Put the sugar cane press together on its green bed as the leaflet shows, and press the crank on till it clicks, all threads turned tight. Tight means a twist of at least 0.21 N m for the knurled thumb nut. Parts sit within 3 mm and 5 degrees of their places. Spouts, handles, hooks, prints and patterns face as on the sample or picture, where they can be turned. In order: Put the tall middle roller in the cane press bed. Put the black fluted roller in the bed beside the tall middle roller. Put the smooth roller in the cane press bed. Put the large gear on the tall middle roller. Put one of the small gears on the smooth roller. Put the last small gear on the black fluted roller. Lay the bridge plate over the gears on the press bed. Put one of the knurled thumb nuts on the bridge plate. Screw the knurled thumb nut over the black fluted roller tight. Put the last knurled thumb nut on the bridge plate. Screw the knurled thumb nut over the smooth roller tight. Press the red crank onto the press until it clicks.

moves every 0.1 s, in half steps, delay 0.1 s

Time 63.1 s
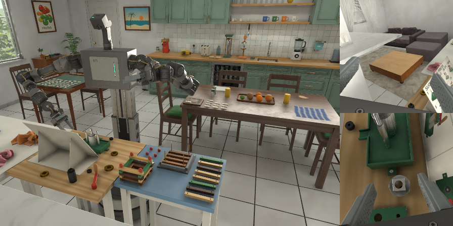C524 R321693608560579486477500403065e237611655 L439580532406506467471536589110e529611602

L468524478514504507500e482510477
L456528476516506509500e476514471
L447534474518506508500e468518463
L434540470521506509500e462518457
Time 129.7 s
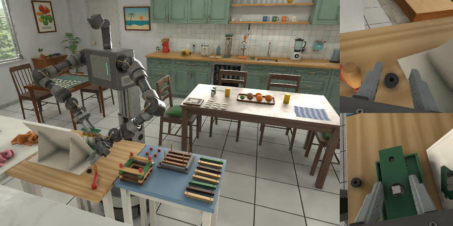C524 R364687599557579479466500406040e274604640 L378704531433556450440500580041e476629562

R500524500
R498522501
R498514501
R498506501
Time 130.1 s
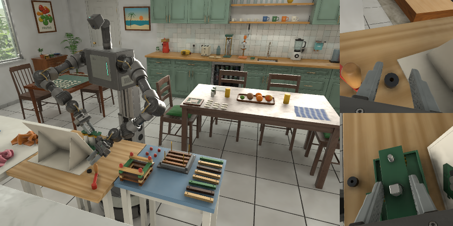C524 R364691599558579479466500406040e275607640 L378704531433556450440500580041e476629562

hold
hold
R500504500501500502512
hold
hold
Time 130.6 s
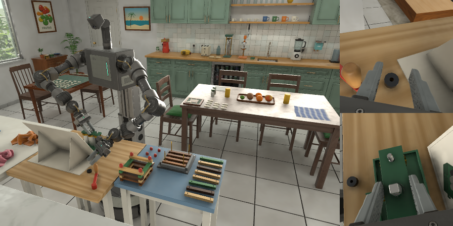C524 R364691599558579479466500406040e275607640 L378704531433556450440500580041e476629562

hold
hold
hold
R497490503
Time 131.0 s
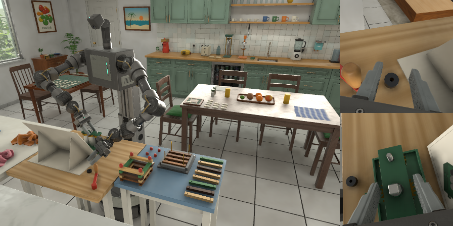C524 R364692599557579479466500406052e275607640 L378704531433556450440500580041e476629562

R491478506
R471466507499506498500
R440460511499518498500e444466537
R412460517499528496500
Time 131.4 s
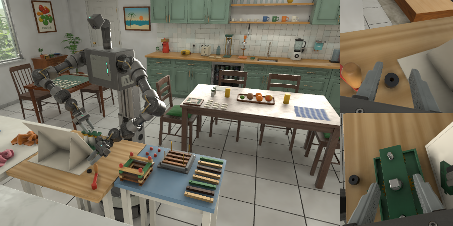C524 R358686600556579476461500408052e269603644 L378704531433556450440500580041e476629562

R396468520499536496500
R392478521499538496500
R391482519499540496500
R393484518497540497500
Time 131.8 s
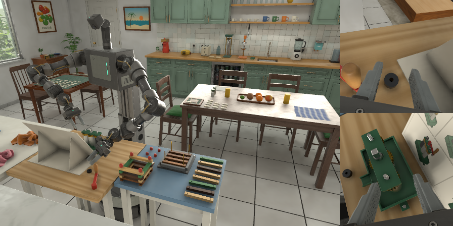C524 R338681604550577462440500420052e254600660 L378704531433556450440500580041e476629562

R393486518497540497500e443490596
R395488518497538497500
R393488517497540497500
R393488518497540497500
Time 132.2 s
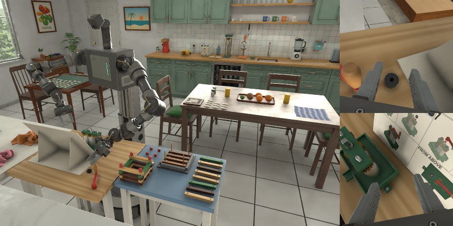C524 R317678608540575448420500439052e244599680 L378704531433556450440500580041e476629562

R395488518497540497500
R394488520497538499500
R394488520496540500500e482486580
R393488518496540500500 L496512495
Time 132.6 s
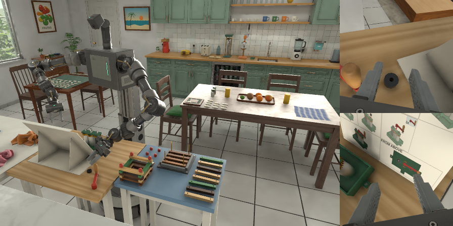C524 R296675612525574437407500463052e239597697 L378704531433556450440500580041e476629562

R391488519496540500500 L487536490
R390488520496540500500 L482558488
R390488522496540500500 L484566491
R400490520496536500500 L491558493
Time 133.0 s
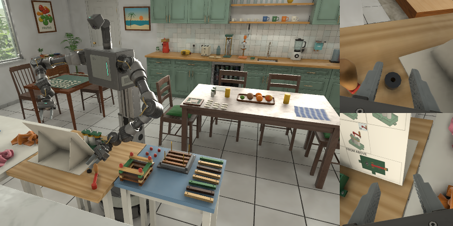C524 R274673616507572430401500490052e237595712 L375714529433556450440500580041e471635563

R420492516497528499500 L497540497
R448494510498520501500 L500522500
L500510500
hold
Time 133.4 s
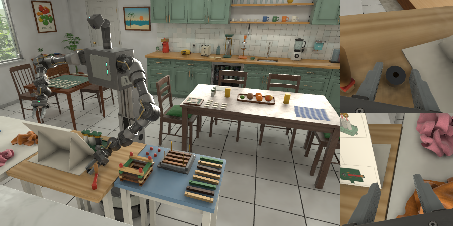C524 R263672618497570429400500504052e237594718 L375719529433556450440500580041e468638565

hold
R500500500 L500500500502500499460
hold
hold
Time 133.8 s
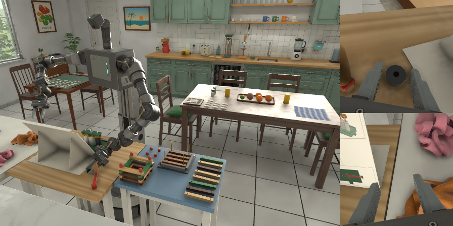C524 R263672618497570429400500504052e237594718 L375719529434556451440500580033e468638564

hold
hold
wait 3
L500482500
L501462504500502500500e514472486
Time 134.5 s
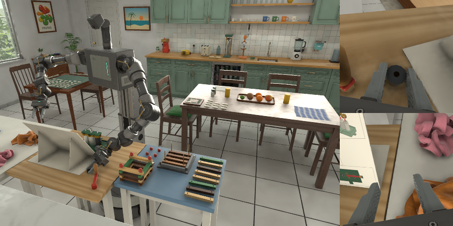C524 R263672618497570429400500504052e237594718 L375719529434556451440499580029e468638564

L514434520498506501500
L531418546500510500500
L544410562500512500500
L548412572500514500500
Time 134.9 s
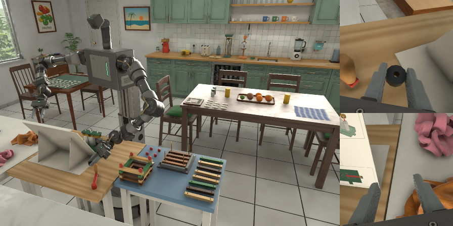C524 R262672618497570429400500504052e237594718 L379704536431556454444500583029e479627562

L550418577500516500500
L549420580500518500500
L542426585500518500500
L532430593501520502500
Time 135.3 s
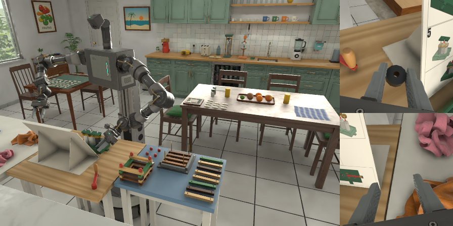C524 R263672618497570429400500504052e237594718 L389688551427557462454500589029e492614565

L513440604501522502500
L492452611500524500500
L464474611500524500500
L443494606500522500500e464562497
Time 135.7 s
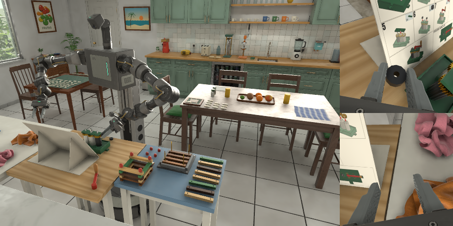C524 R263672618497570429400499504052e237594718 L389679572422557473468500595029e496612568

L428510601501522502500e445584496
L424514597501520502500e435590500
L435514580500518500500
L451508562500514500500
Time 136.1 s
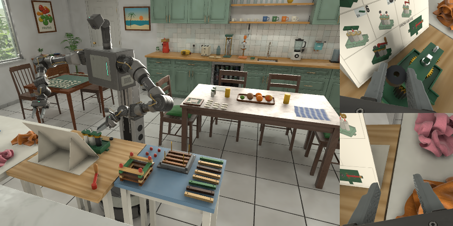C524 R262672618497570429400500504052e237594718 L375681591419556484481500598029e485629568

L475504534
L491502514
hold
hold
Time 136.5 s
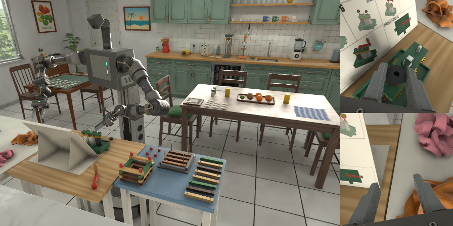C524 R263672618497570429400500504052e237594718 L371682596418556487484500599029e482633569

hold
L499504496
L499508496
L499518496
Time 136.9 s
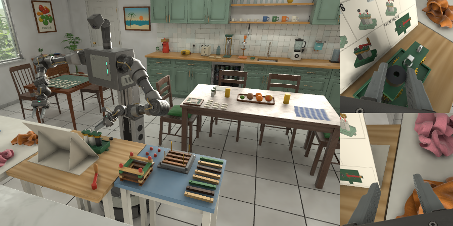C524 R263672618497570429400500504052e237594718 L371682595418556487484500599029e481633568

L499524498
L500522500
L502518499
L500510500
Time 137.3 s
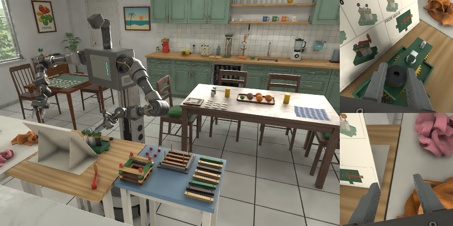C524 R263672618497570429400500504052e237594718 L371687595418556487484500599029e481634569

L501504497
hold
hold
L501502497500498500512
hold
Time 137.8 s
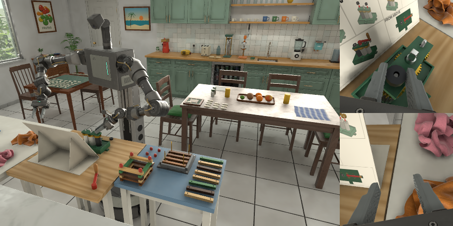C524 R263672618497570429400500504052e237594718 L371687595418556487484500599029e481634569

hold
hold
L498500501500500496500
L499500503503500486500
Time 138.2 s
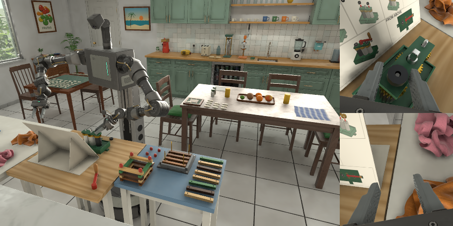C524 R263672618497570429400500504052e237594718 L371687595419557486483500599041e481635569

L496500501505502474500
L496500501506502467500
L496500501508500465500
L497502503508500465500
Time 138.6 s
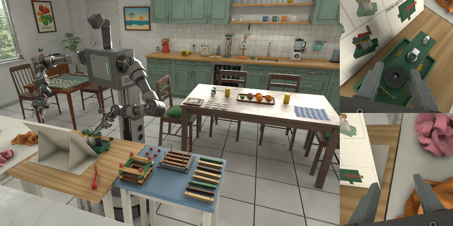C524 R263672618497570429400499504052e237594718 L370687595431571490484499599041e472630561

L499502503506500467500e366420406
L500502500505500468500
L502502499505500468500
L502502495504500466500e279370447
